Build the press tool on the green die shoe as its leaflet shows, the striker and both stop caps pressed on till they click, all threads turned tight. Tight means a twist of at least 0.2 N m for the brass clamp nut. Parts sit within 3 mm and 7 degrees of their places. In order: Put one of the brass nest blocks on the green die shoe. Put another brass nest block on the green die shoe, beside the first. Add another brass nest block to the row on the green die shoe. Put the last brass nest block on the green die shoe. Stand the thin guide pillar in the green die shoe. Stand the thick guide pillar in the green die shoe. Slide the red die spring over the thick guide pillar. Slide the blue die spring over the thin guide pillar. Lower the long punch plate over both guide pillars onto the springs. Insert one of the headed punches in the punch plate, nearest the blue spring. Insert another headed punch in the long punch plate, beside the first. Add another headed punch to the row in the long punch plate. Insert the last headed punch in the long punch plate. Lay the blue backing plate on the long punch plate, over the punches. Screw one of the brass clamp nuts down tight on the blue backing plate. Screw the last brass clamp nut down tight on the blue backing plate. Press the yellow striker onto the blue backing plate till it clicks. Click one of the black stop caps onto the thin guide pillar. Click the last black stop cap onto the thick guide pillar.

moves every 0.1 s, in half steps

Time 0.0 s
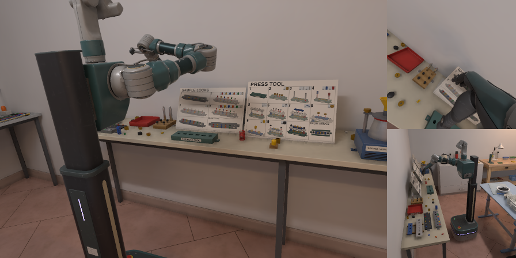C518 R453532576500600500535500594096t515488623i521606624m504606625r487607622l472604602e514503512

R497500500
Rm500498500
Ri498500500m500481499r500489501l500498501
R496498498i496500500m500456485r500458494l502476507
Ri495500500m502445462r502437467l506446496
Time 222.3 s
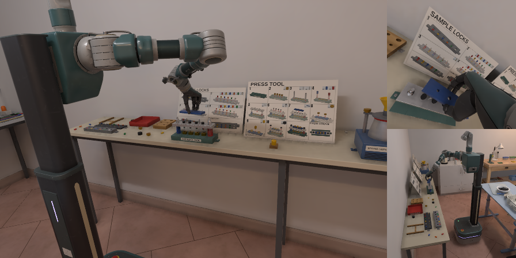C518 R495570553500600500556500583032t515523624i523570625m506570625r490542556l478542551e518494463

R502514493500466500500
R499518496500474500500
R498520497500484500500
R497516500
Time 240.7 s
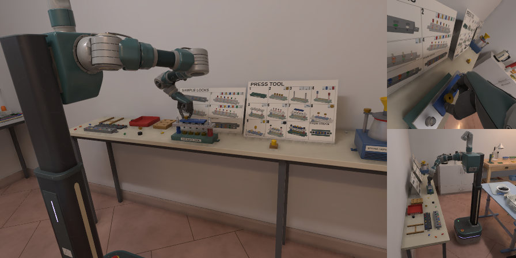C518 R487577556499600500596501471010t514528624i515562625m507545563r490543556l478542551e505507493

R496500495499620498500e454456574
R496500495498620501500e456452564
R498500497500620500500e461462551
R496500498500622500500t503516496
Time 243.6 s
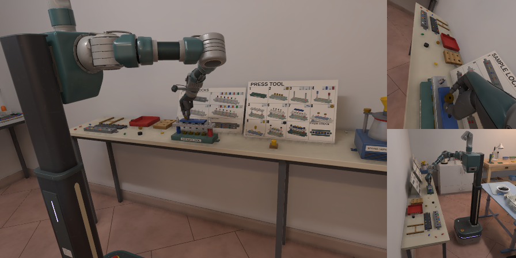C518 R486577557500600500453500588013t516527624i515565626m507545563r490543556l478542551e518497463

R499498498500460500500t500497500i500503500
R499500498500440500500t500495500i500506500m500500502r500498503l500499501
R496500498498422501500t500497500m500498507r500498506l501498505
R496500498498408501500i500503500m500499509r500498506l500499504
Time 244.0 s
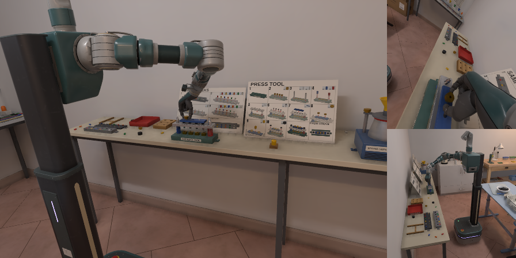C518 R487577556499600500419500559019t516523624i515571626m507543567r490540560l478540554e516501467

R496498498500394500500m500499507r500500503l500499503
R496498498500384500500m500501505r500500502l500500502
R496498498500378500500m500500502r500500502
R496498498499378498500m500500502l501500502
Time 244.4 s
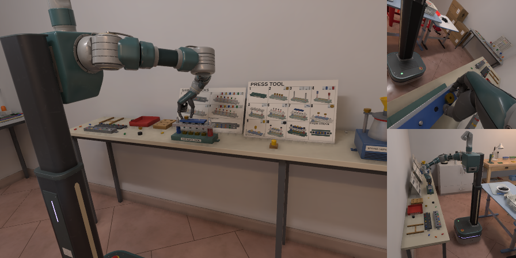C518 R486578556499600501401499483020t515523624i515571626m507543573r490540563l478540557e510506484

R499498498499378498500r500500502
R499496498499378498500r500500502l500500502
R499498498499378498500r500500502l500500502
R500498497499378496500
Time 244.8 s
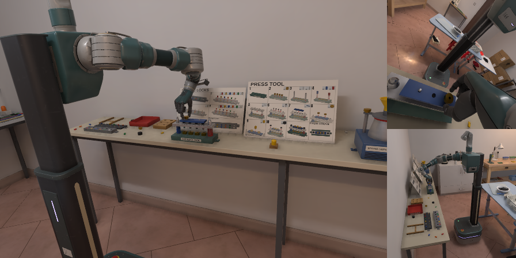C518 R486578556498600501447499415020t515523624i515571626m507543574r490540566l478540559e499506501

R502498499499378496500
R502496499500378497500e477468533
R500498500500378497500
R501496502500378497500
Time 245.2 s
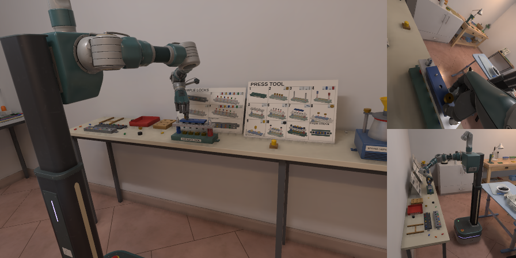C518 R486578556499600500528501404020t515523624i515571626m507543574r490540566l478540559e495500507

R500498500500380497500
R500498500500380497500
R497498500500380500500
R497498500500380500500
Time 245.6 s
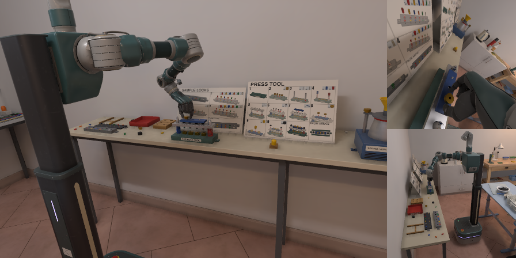C518 R487577556499600500590501457020t515523624i515571626m507543574r490540566l478540559e498493504

R497498500500380500500e534456456
R497498500500380500500
R497498500500380500500e548484425
R497500500500380500500
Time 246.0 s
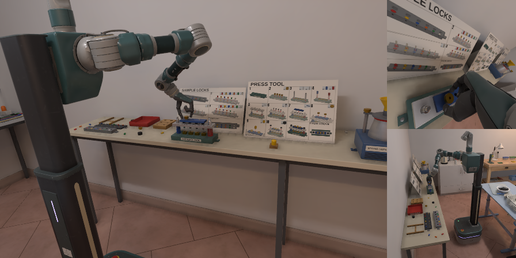C518 R487577556500600499592501539020t515523624i515571626m507543574r490540566l478540559e506486493

R497500500500380500500e554510394
R497498500501380502500
R499500498501382502500
R499498498503398500500
